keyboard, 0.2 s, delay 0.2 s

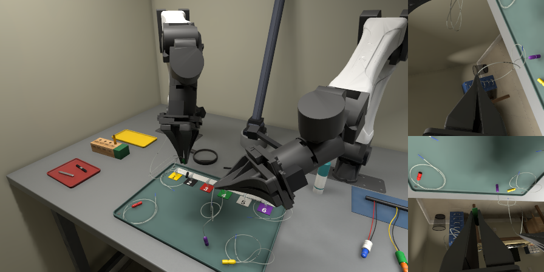R -46 279 435, -5 87 -48, 99 -1 -13, 7. L 26 264 327, -88 40 -24, 43 90 -9, 0. Camera 422, 0 46 89, 100 1 0

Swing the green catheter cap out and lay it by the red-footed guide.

R> d9 f16 s2 x3 L> f1 s1
